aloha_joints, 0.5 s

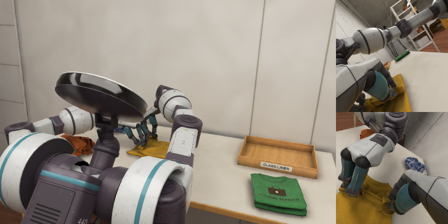R joints 131 -9 -81 31 102 -77 -46, 925 225 866, -2 -18 -98, 10 98 -18, 0, tips 20 43 154, 29 63 155, 6 64 154. L joints 114 56 -73 84 143 -65 -73, 798 214 866, 3 -49 -87, -5 87 -49, 0, tips 21 -45 154, 29 -65 155, 5 -64 155. Torso joints 232. Base. Camera -482 -473 1487, 88 37 -30, 40 -92 3
[1.997, 0.982, -1.281, 1.474, 2.501, -1.129, -1.279, 0.00, 0.021, -0.045, 0.154, 0.029, -0.065, 0.155, 0.005, -0.064, 0.155, 2.278, -0.155, -1.406, 0.536, 1.782, -1.350, -0.802, 0.00, 0.020, 0.043, 0.154, 0.029, 0.063, 0.155, 0.006, 0.064, 0.154, 0.232, 0.000, 0.000, 0.000]

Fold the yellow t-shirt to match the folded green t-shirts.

[1.986, 0.988, -1.297, 1.462, 2.524, -1.126, -1.319, 0.00, 0.023, -0.065, 0.147, 0.029, -0.051, 0.150, 0.006, -0.057, 0.152, 2.263, -0.167, -1.408, 0.526, 1.771, -1.334, -0.797, 0.00, 0.024, 0.066, 0.146, 0.029, 0.049, 0.149, 0.006, 0.059, 0.151, 0.232, 0.000, 0.000, 0.000]
